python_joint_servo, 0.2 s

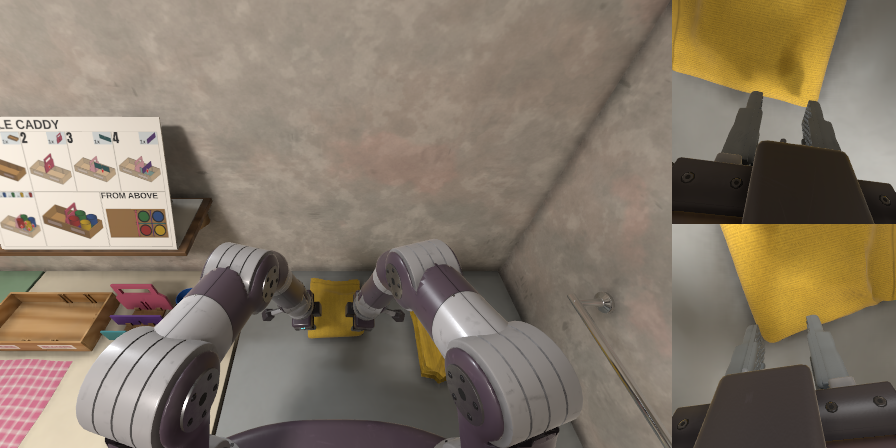R joints -17 27 63 71 44 4 -116, 456 -59 861, 25 13 -96, 97 -3 25, 42. L joints -14 23 68 68 41 5 -116, 457 75 864, 26 -13 -96, -97 -3 -26, 39. Torso joints 788. Base. Camera 25 0 1668, 72 0 -70, 0 -100 0
right.servo_j([-0.291, 0.465, 1.099, 1.238, 0.765, 0.074, -2.019])
right.gripper.move(0.042)
left.servo_j([-0.248, 0.400, 1.189, 1.195, 0.721, 0.089, -2.018])
left.gripper.move(0.039)
torso.move(0.788)
base.move(0.000, 0.000, 0.000)

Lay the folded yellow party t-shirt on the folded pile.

right.servo_j([-0.301, 0.423, 1.251, 1.130, 0.802, 0.065, -2.048])
right.gripper.move(0.039)
left.servo_j([-0.257, 0.357, 1.335, 1.096, 0.763, 0.081, -2.051])
